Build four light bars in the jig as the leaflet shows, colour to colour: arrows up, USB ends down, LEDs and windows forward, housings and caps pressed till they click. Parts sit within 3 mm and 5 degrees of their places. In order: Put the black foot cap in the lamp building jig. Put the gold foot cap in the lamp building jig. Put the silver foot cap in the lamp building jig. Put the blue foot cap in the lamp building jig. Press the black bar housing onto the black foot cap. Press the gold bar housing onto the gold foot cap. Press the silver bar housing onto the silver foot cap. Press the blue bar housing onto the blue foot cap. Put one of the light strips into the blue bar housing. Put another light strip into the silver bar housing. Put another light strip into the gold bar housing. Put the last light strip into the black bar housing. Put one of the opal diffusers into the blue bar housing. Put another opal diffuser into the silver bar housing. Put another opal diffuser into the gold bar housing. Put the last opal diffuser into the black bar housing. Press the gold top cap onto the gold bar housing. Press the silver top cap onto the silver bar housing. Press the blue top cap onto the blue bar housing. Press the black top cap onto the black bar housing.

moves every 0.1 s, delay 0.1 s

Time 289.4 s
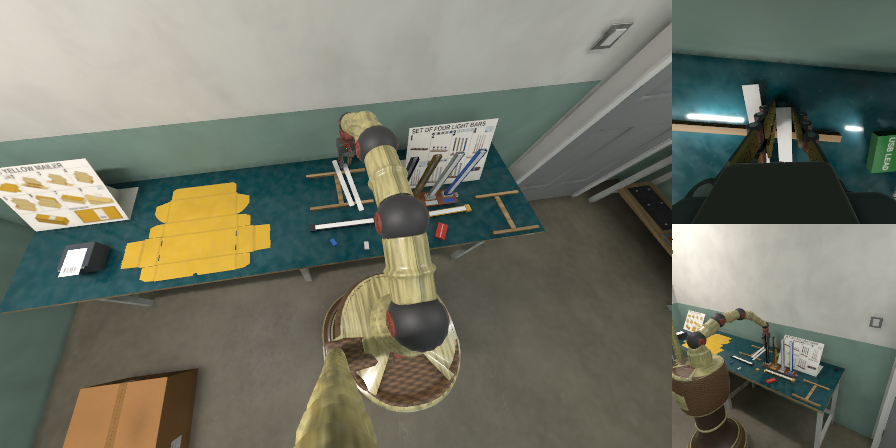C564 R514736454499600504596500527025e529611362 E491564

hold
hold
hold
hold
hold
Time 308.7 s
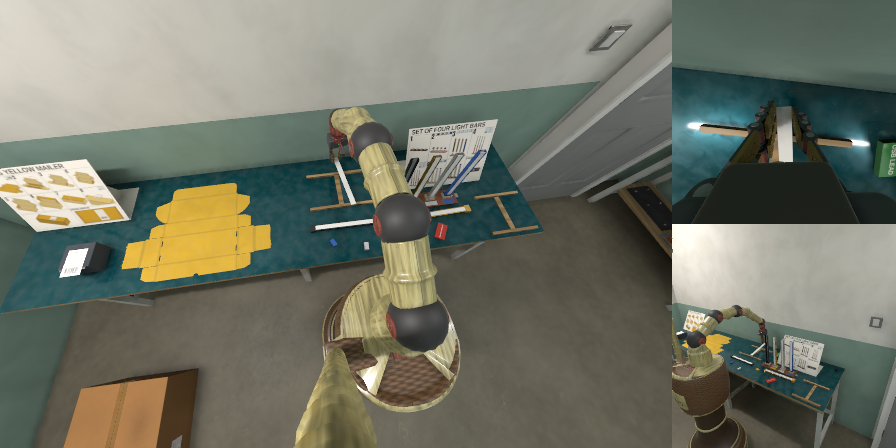C564 R502726456497599514595499530024e524602357 E491564

R533453486506504493500
R538454495511506492500
R539453505515506492500
R536449510519507495500
R531445511522507499500
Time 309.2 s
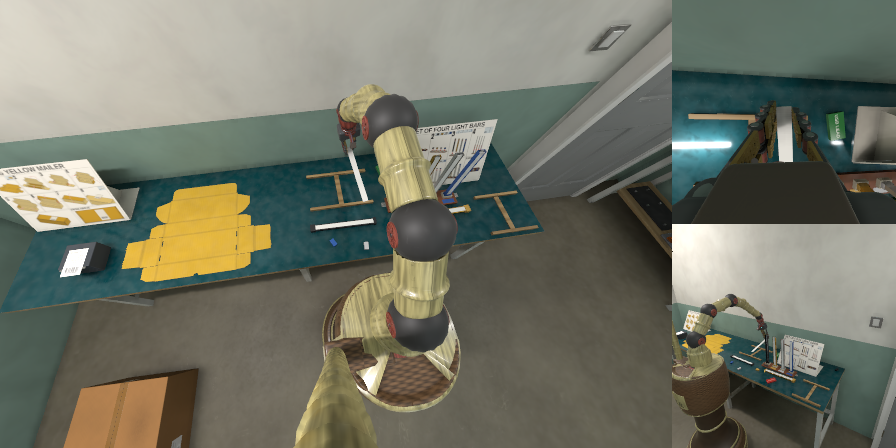C564 R519701452509595530596484521024e529577344 E491564

R522441507523506504500
R515438500523504508500
R508437491521501512500
R503438484519499515500
R502440479517497516500
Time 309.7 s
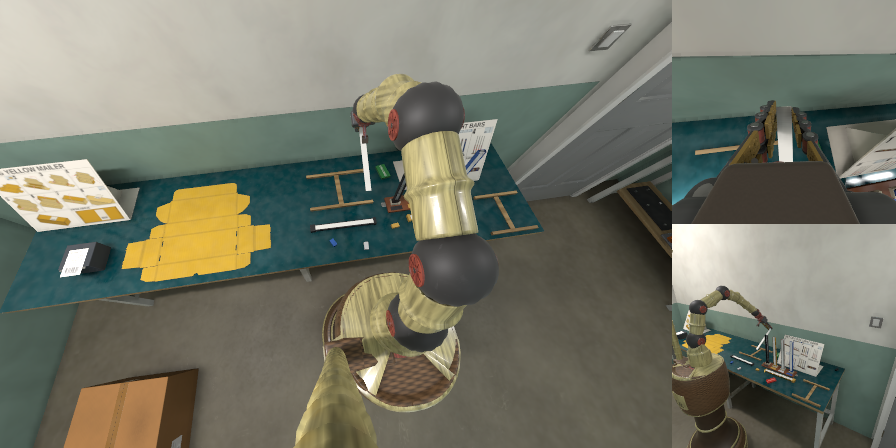C564 R529671454505576565599489506024e537558322 E491564

R502442474516495515500
R505443472515495514500
R507445470514494512500
R510445468515494510500
R514445467515495508500
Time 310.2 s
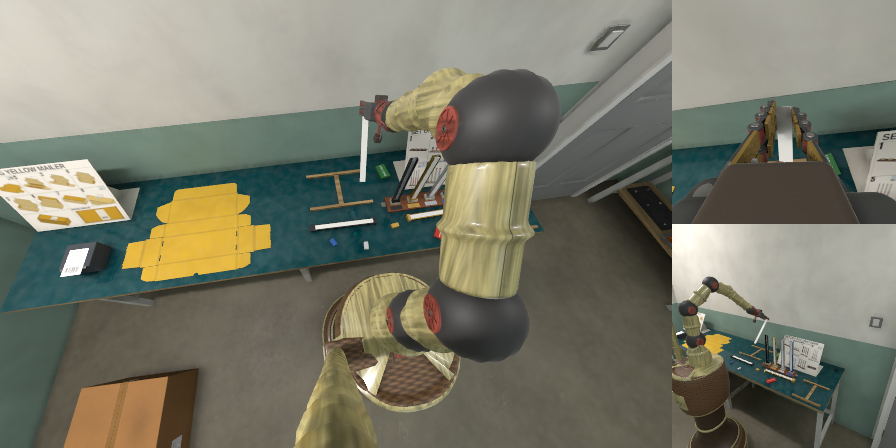C564 R531640441482551584598512514024e545540299 E491564

R519446467516496506500
R522448468516496504500
R525451468516497502500
R527451468517499501500
R530452467517500499500
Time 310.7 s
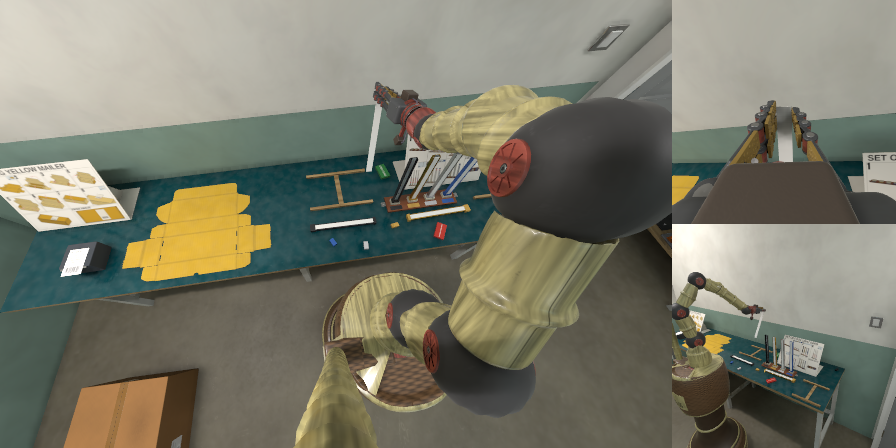C564 R540613424470523593595516526024e548533277 E491564

R533454467517501498500
R537458467517503497500
R540463467516504497500
R542472469513506497500
R543482471510507497500
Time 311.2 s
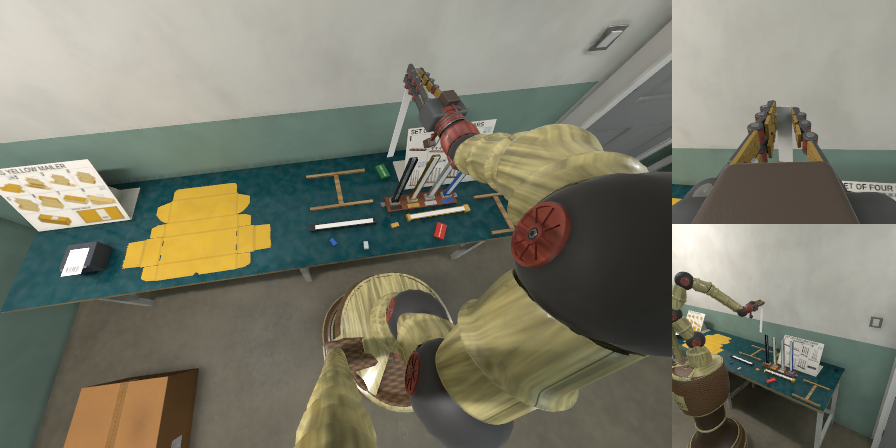C564 R557590406472495596596505528024e546532261 E491564

R538494477506507498500
R531502484503506499500
R520505492501506500500
R510505496501505500500
R504502498
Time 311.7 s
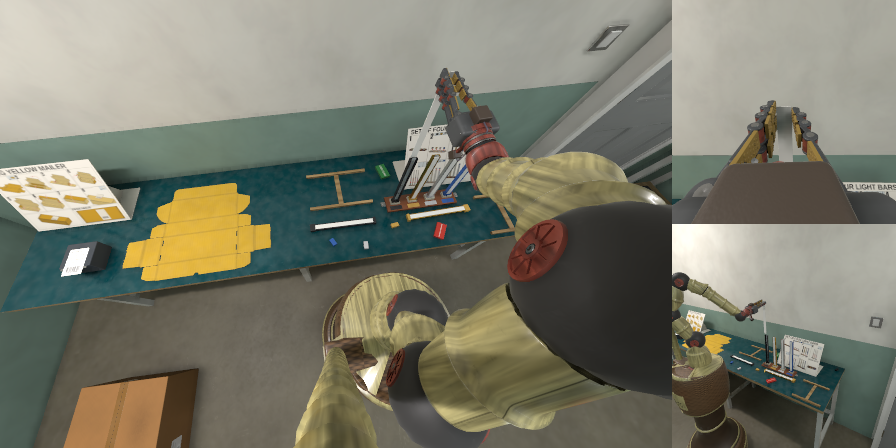C564 R573588395482486597598500518024e544533257 E491564

hold
hold
hold
R501500499
R502502499
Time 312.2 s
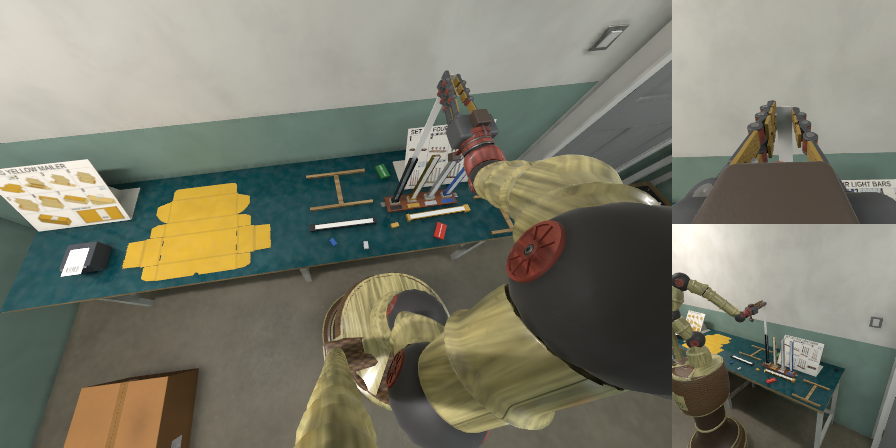C564 R574589395484486598599500516024e544533257 E491564

R502503500
R502503500
R501503499
R501502498
hold
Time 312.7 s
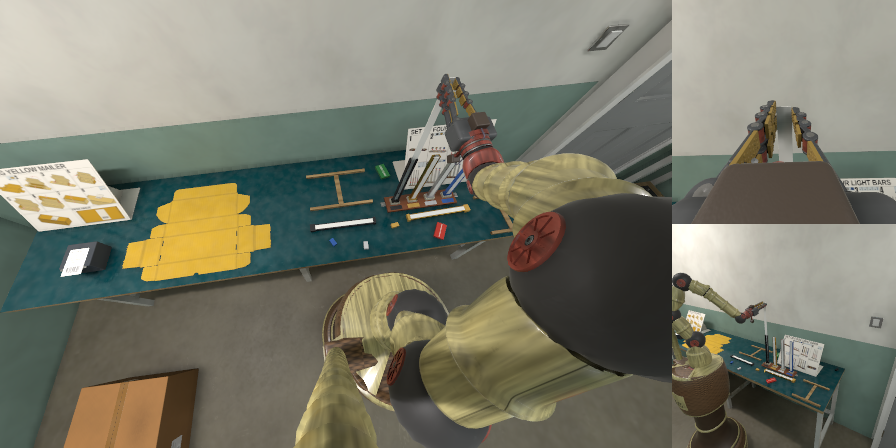C564 R575591395484486598599500516024e545534259 E491564

R500499496
R500500495
hold
R501500498
R501502499
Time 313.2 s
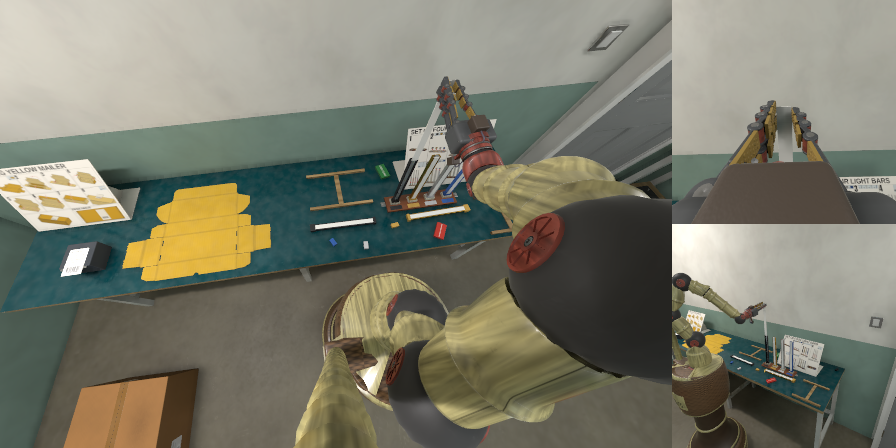C564 R575592394484486598599500516024e545534259 E491564

R500503499
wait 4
R500499499
hold
hold
R500499498
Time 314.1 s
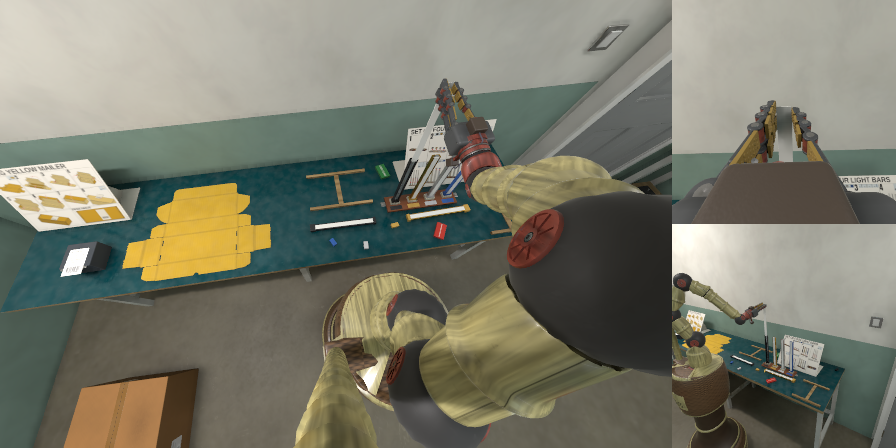C564 R575594394484486598599500516024e546534259 E491564

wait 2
R500502499
R500506499
R500514500
R500521500
R501529500500501500500
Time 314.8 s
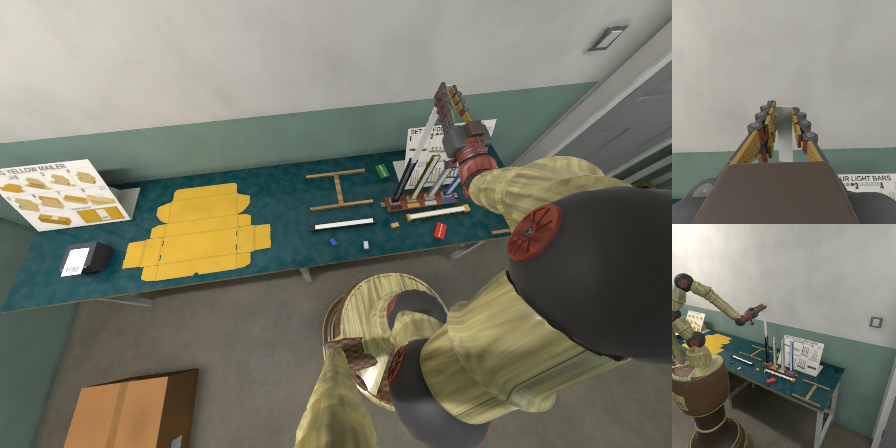C564 R575597394484486598599500516024e547535262 E491564

R501535499
R500540499
R500542499
R500544499
R501543498
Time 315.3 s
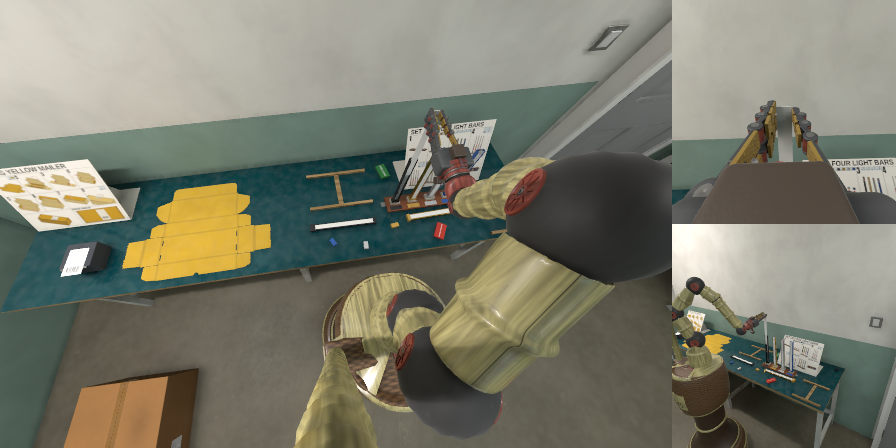C564 R575617395485486598599500515024e555541275 E491564

R501543498499499500500
R500543498
R499544499
R499543499
R500537499500499500500
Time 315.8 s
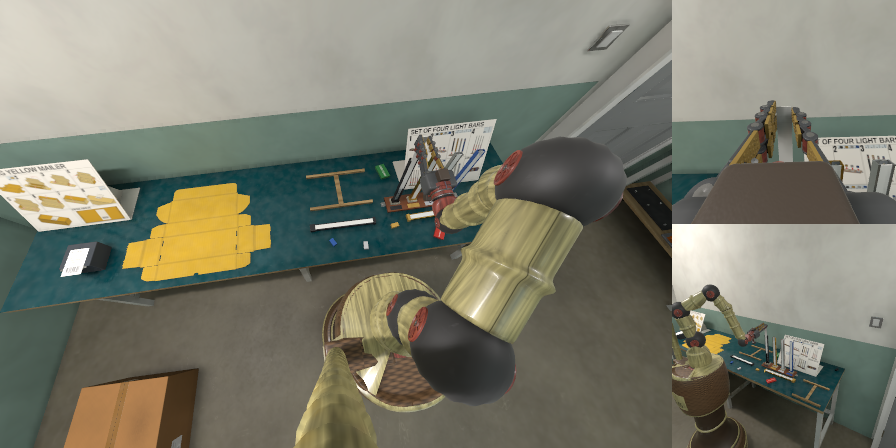C564 R575641394484486598599500516024e565554292 E491564

R500531498
R499522498500501500500
R499513498500503499500e500511507
R499505498e497504502
Re499501501
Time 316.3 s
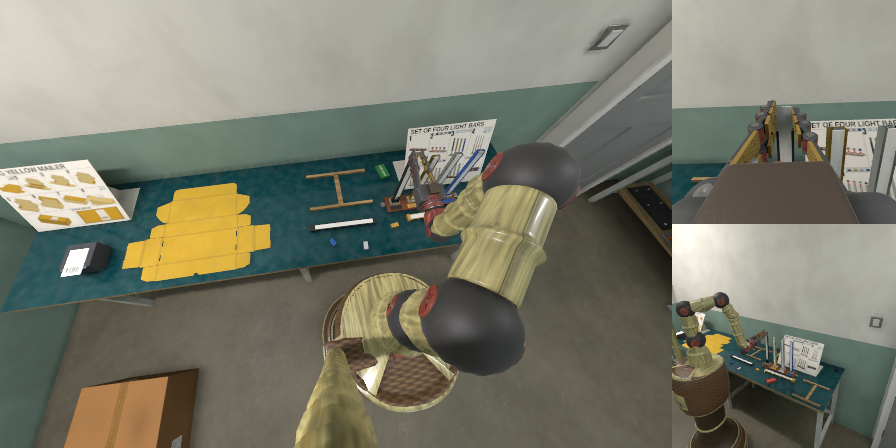C564 R574656394485486598599500515024e570565301 E491564

R500498499
hold
hold
hold
hold
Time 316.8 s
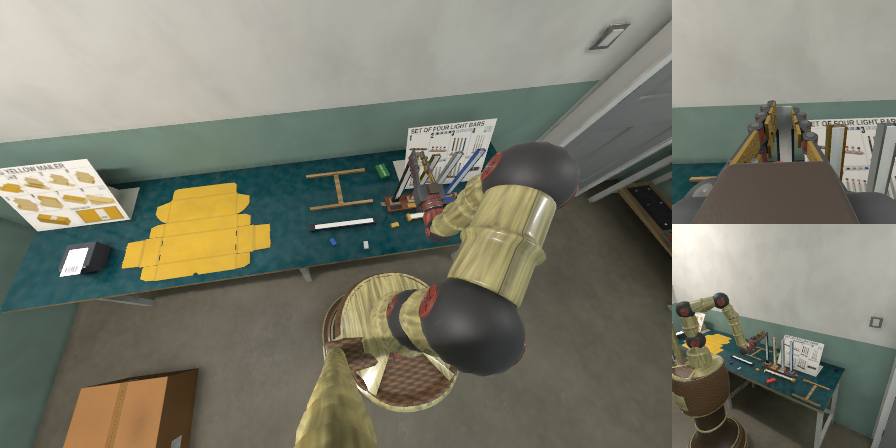C564 R575656394485486598599500515024e571565301 E491564

R499498499500500500513
hold
hold
hold
hold
hold
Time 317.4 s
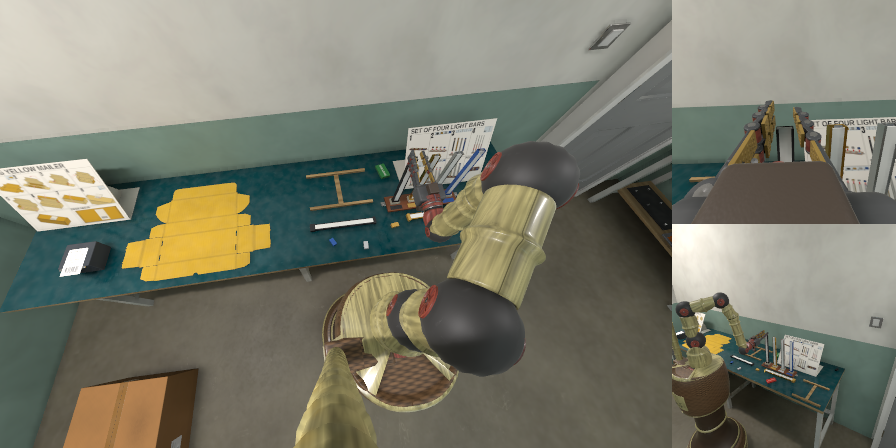C564 R574656394485486598599500515034e571565301 E491564

hold
hold
hold
hold
hold
hold
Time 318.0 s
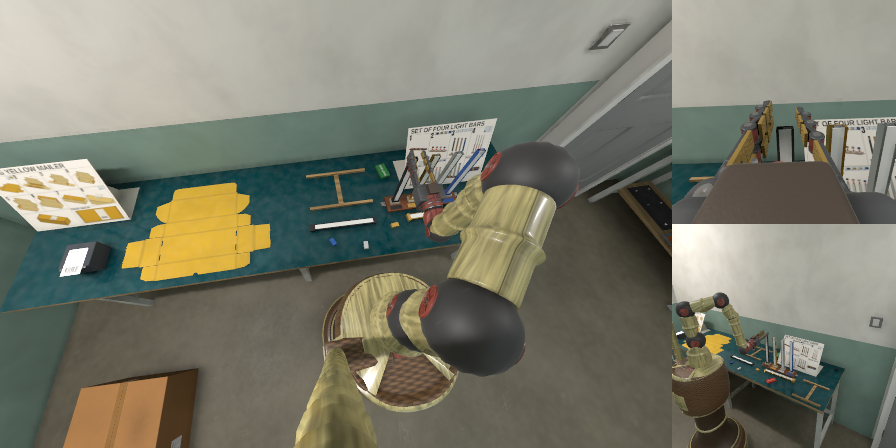C564 R574656394485486598599500515037e571565301 E491564

hold
R499498499
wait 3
R500497496
R502495492
R504492489
R508489487500501500500
R518484488499503500500
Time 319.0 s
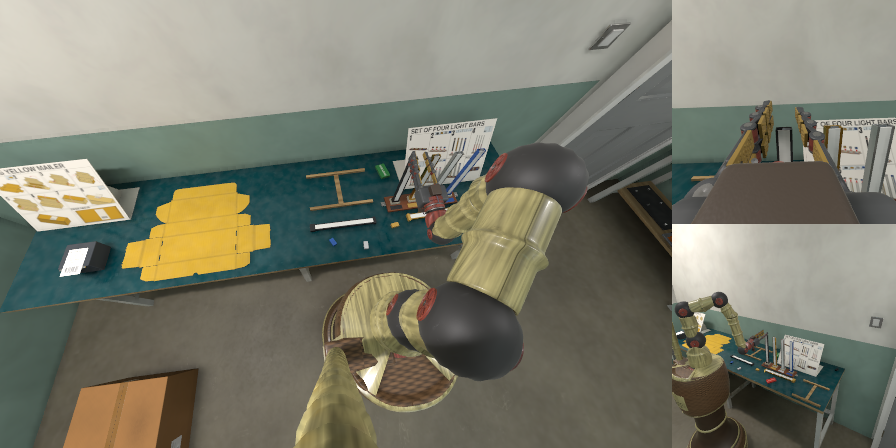C564 R576654391486486598599500514037e571564299 E491564

R530481490499505500500
R542478493498508501500
R551480495496509503500
R552485497493509506500
R548495498490509510500
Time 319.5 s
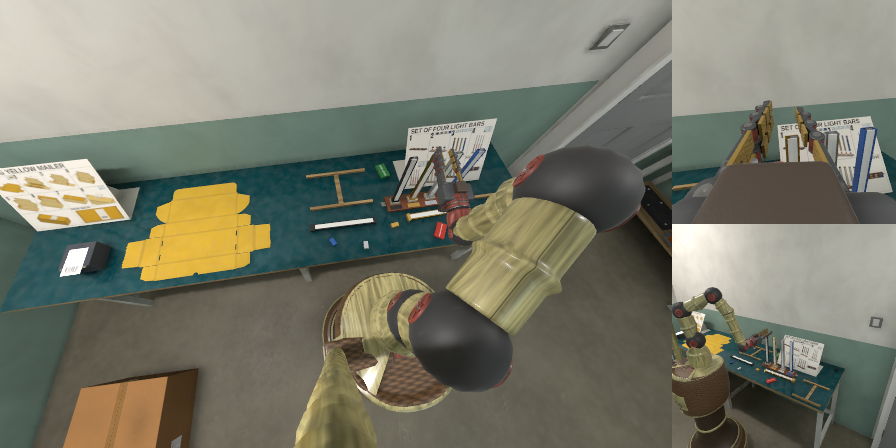C564 R596645387498491600600503503037e572555290 E491564

R542506498488510515500
R536515498486510519500
R531520497485510520500
R529522495485511521500
R526523493485512521500
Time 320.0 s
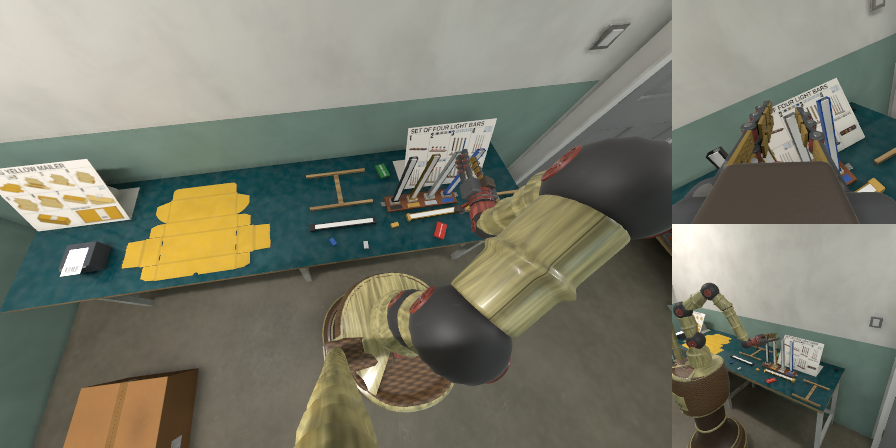C564 R617652386513518598593532482037e573548285 E491564

R524523493485513520500
R519524493485514519500
R513526493485514518500
R503531493485514518500
R495534493484514517500
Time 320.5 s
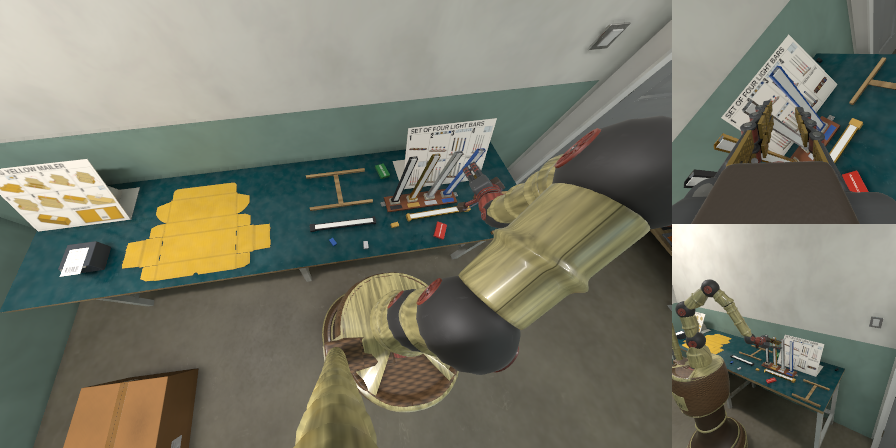C564 R628667383523550584569553450037e574543286 E491564

R487538491482514516500
R480540488481513515500
R474543484480513513500
R471544480478512511500
R467542476477511510500
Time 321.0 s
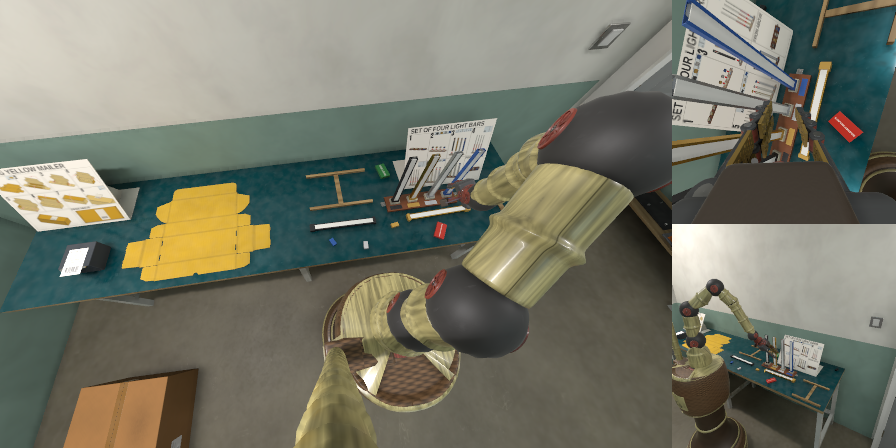C564 R618689377523580555537544419037e572543295 E491564

R463540473477510509500
R457536471478508509500
R453531472480506511500
R449528478482503512500
R447527486485500512500
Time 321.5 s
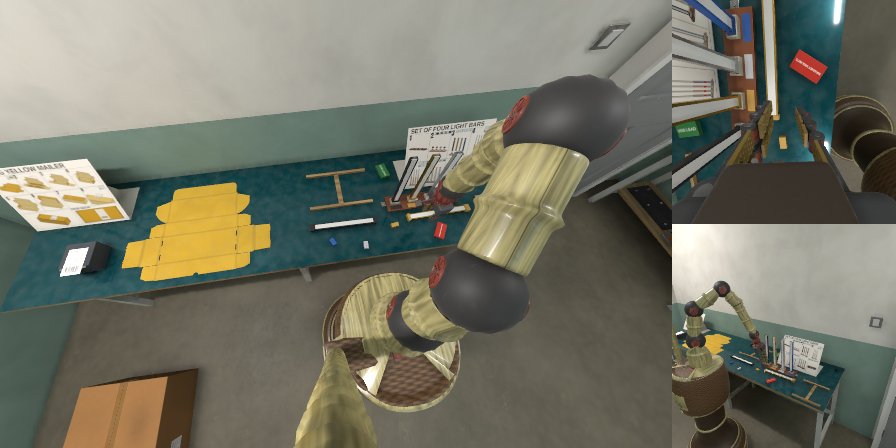C564 R597709363512598515518513403037e569547308 E491564

R448527497489497509500
R453527505492495506500
R464526510496494504500
R475524512499495502500
R487517508501495501500
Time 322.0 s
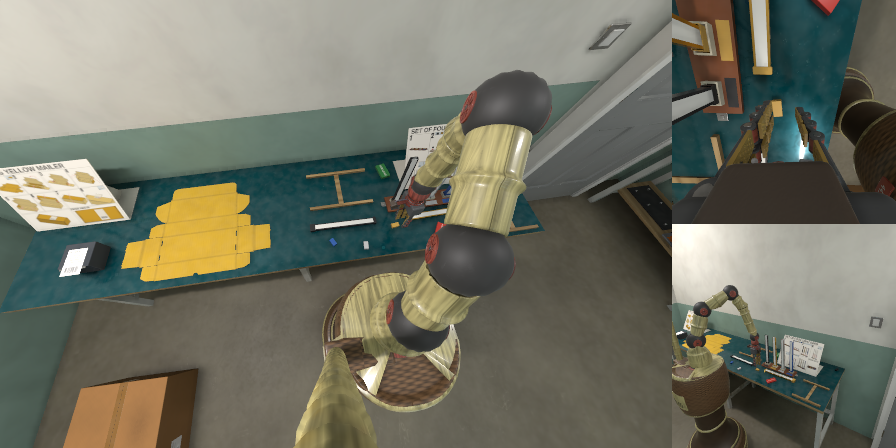C564 R574724363501600498524498403037e564556325 E491564

R495509504501496501500
R499503501
R500500500501499500500
hold
hold
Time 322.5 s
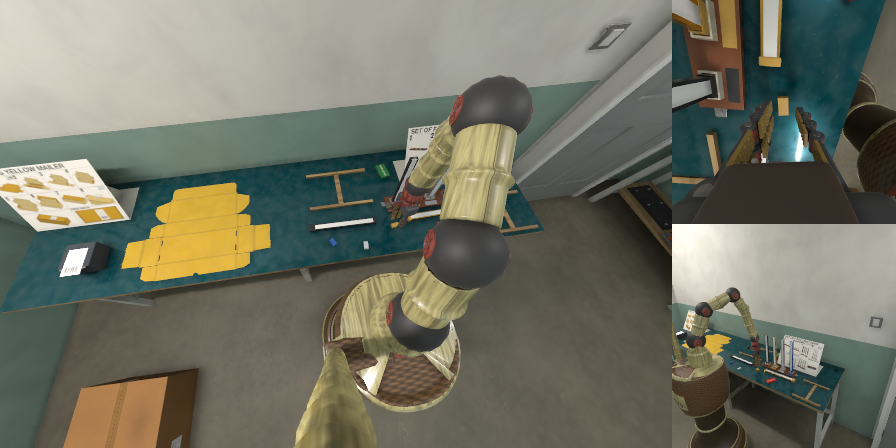C564 R571728365500600499528499404037e563561330 E491564

R500501499
R500503499
R500508499
R500512499
R500514499
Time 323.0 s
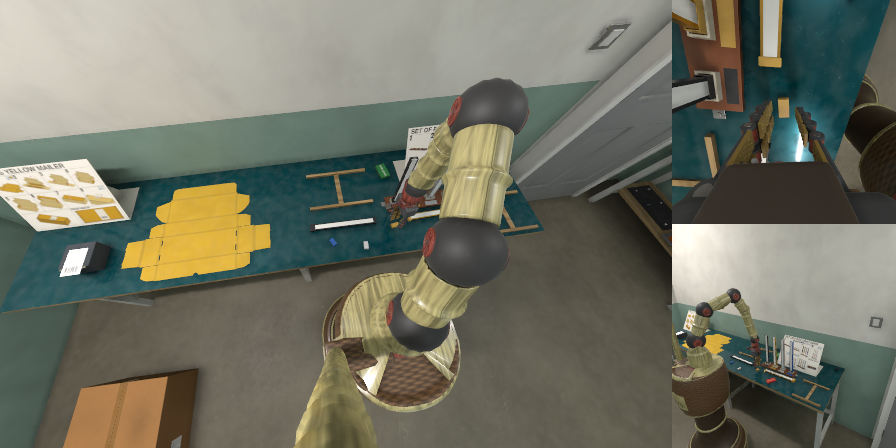C564 R571731365500600499528499404037e563562332 E491564

R500513500501501500473
R499510500
R499505499
R500501499
hold
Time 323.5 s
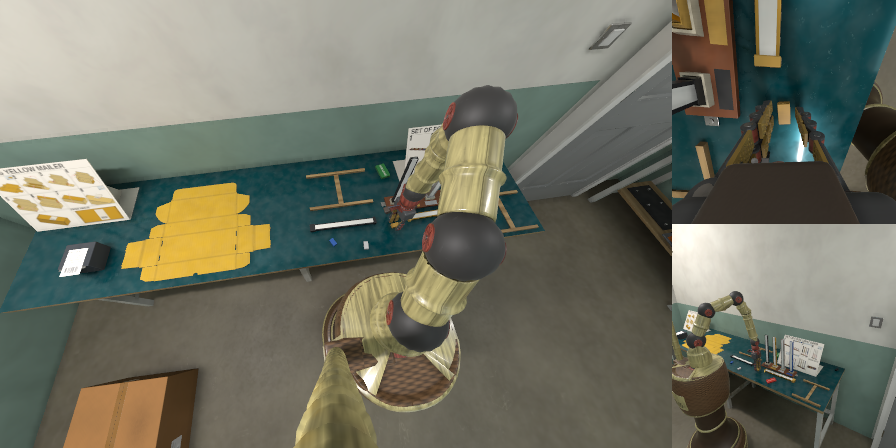C564 R571737365500600499527499404035e564567335 E491564

R500499499
hold
hold
hold
R499495499
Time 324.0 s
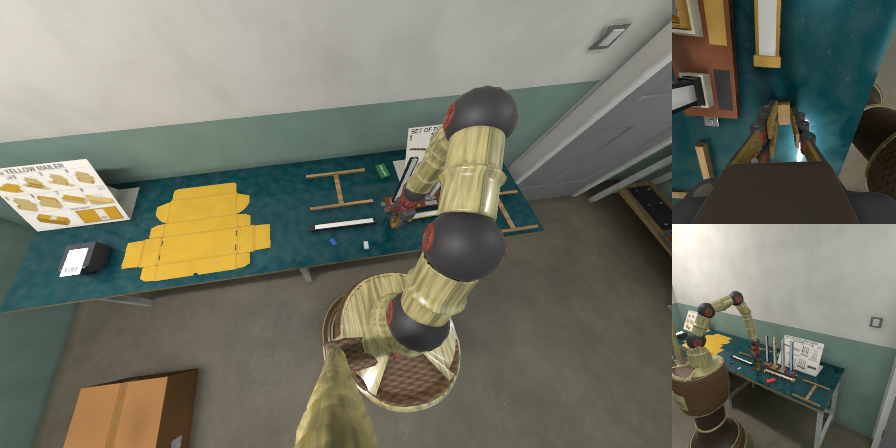C564 R571737365500600499527500404019e564568335 E491564

R499490499
R500479499
R500468499
R501455500
R501446500
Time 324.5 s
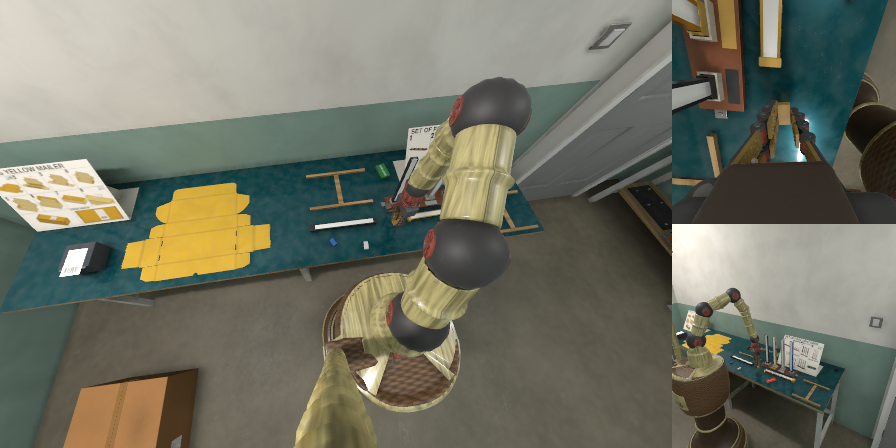C564 R571724365500600500527500404019e562557327 E491564

R501441501
R502438502
R504437503499501500500
R505437505
R507438506499502500500
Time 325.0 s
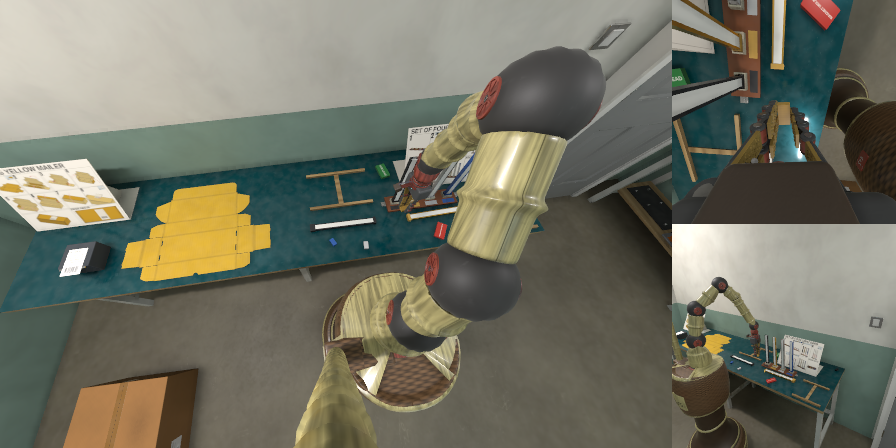C564 R573695367500600500527500404019e559541311 E491564

R509439507499502500500
R511439510499502500500
R513440514499503500500
R517444519499503500500
R521449524500503500500
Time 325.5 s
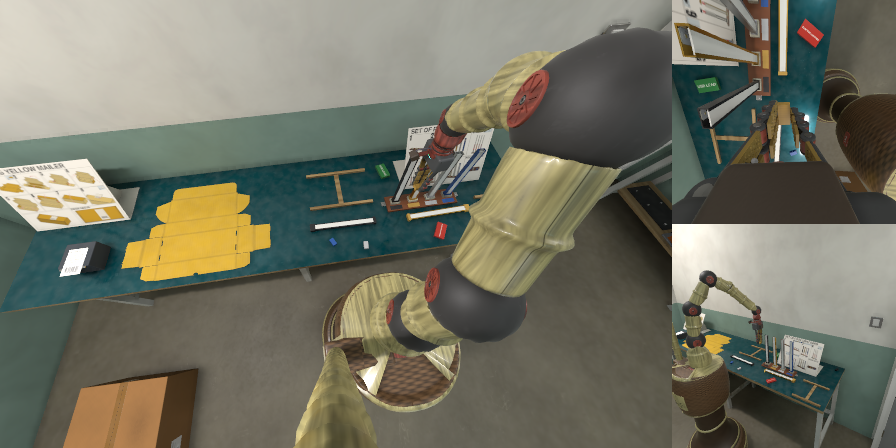C564 R578663373500600500523500403019e556531294 E491564

R526458531500503500500
R528469537500503500500
R528485541
R525498542500501500500
R518508534
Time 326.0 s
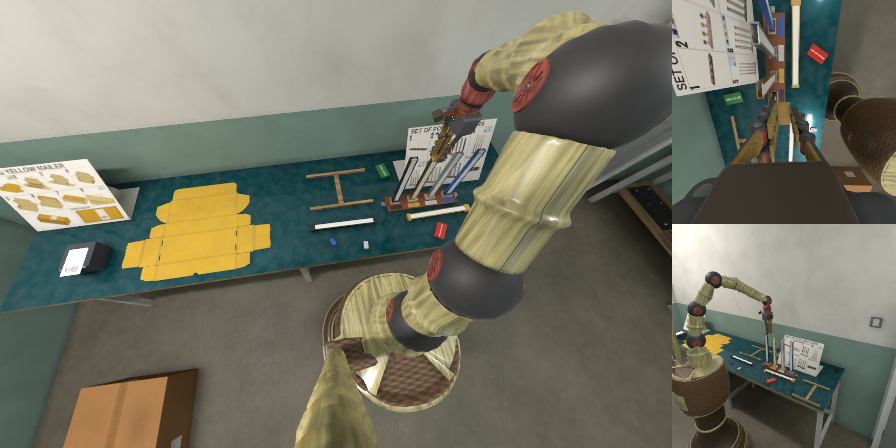C564 R592648392499600499519499402019e560532301 E491564

R511512525
R505511513501501499500
R501507504501502499500
hold
R499500499501501500500
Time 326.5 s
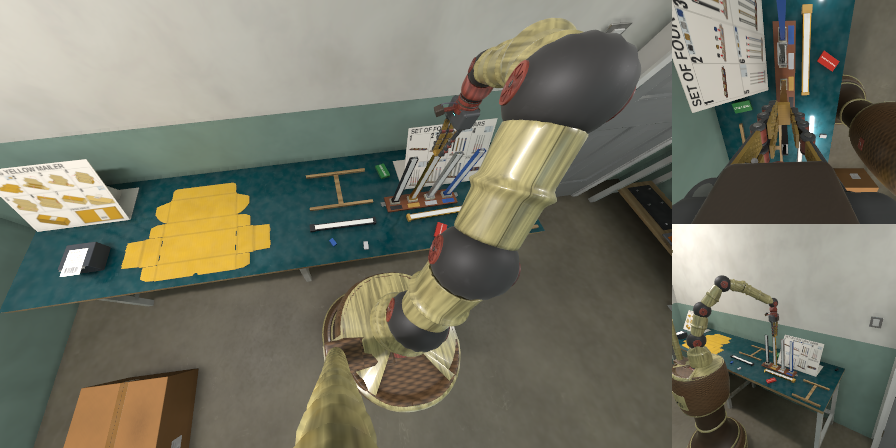C564 R596653401500600499517499401019e564539311 E491564

hold
hold
hold
R499500499
R500502498
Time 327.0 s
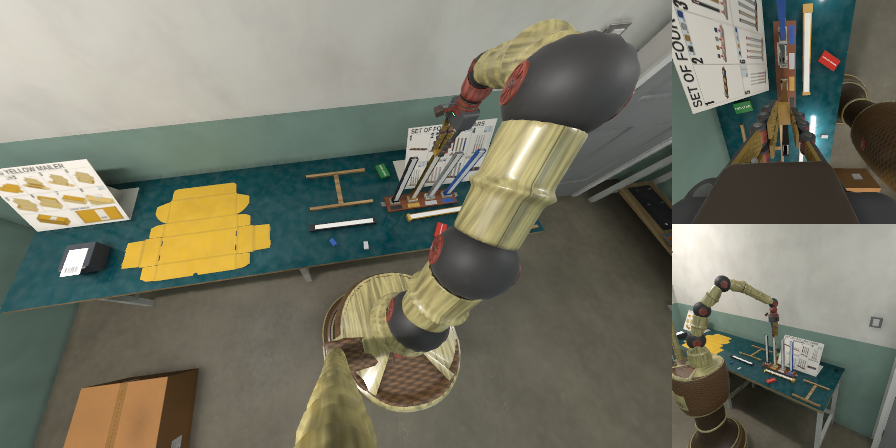C564 R596654401500600499516499401019e565539312 E491564

R500503498
R499504499
R499504499
R499504499
R499504499
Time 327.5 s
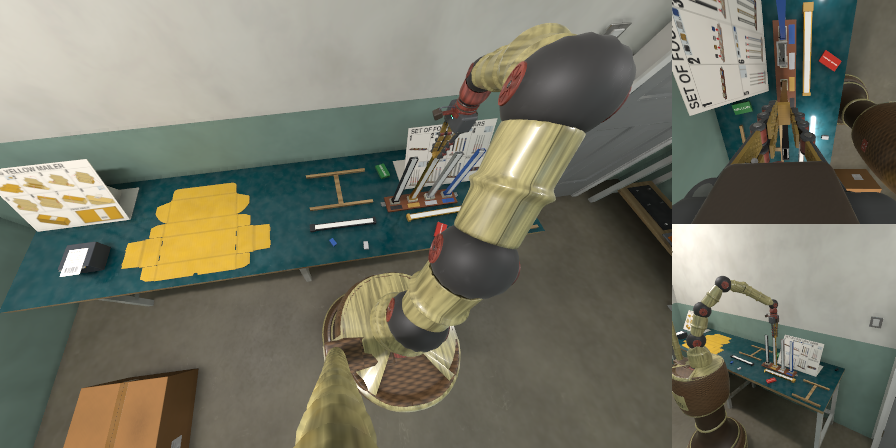C564 R597656401500600499516499401019e565540313 E491564

R499504498
hold
hold
R499504499
R499508498
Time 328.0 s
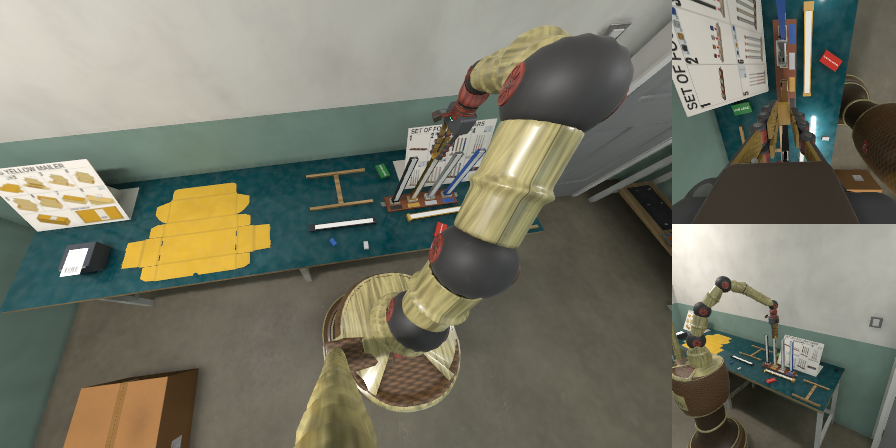C564 R597658401500600500516500401019e565540313 E491564

R499511497
R499514497
R498518497
R498520497
R499521496
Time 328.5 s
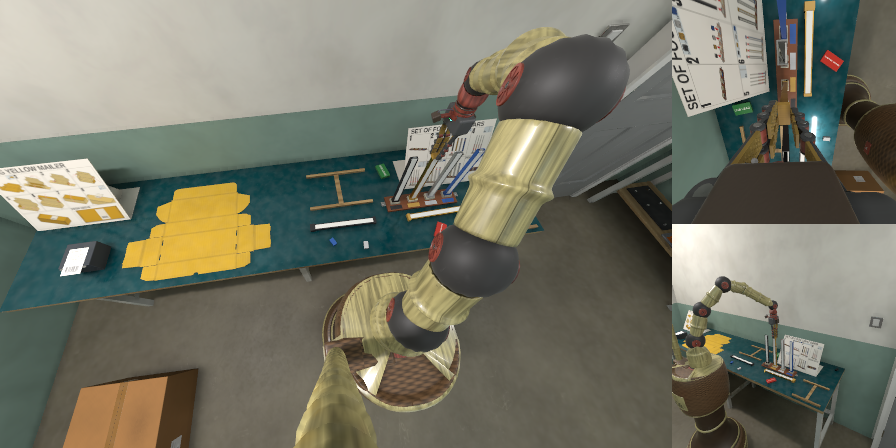C564 R597658403500600501516501401019e566541316 E491564

R500519496
R500512496
R500504497
R500502497
hold
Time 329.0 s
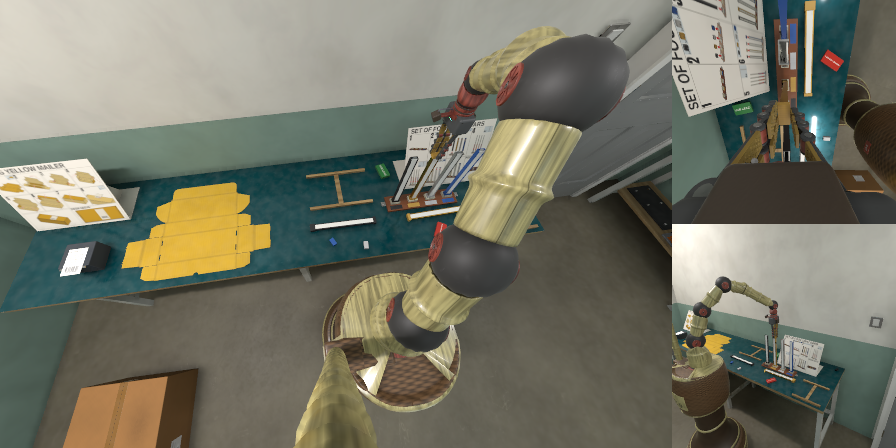C564 R597658403500600500516500401019e566541315 E491564

hold
hold
hold
R499498499500500500500
hold
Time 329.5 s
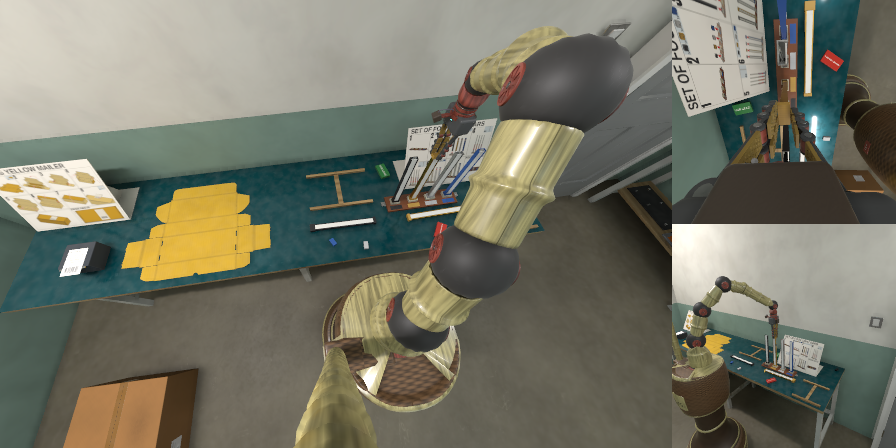C564 R597658402500600500516500401019e565540314 E491564

hold
hold
R499498498500500500513
hold
hold
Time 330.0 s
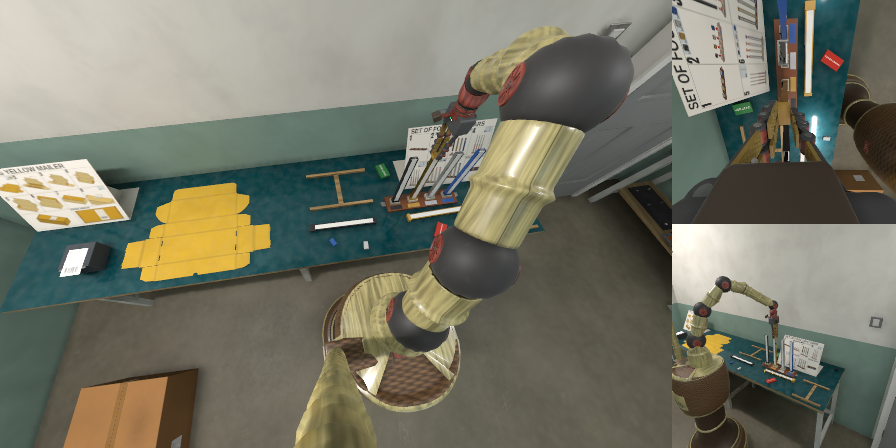C564 R596658401499600500516500401019e565540313 E491564

hold
hold
hold
hold
hold
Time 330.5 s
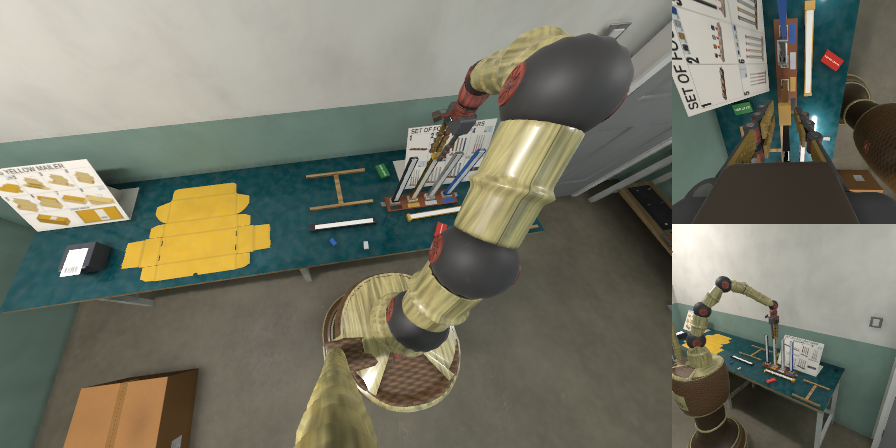C564 R596658401499600500516500401032e565540313 E491564

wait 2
R500495498499500499500
R498486496
R494477493500500500504
R488472484500499500500
R482472475500498500500
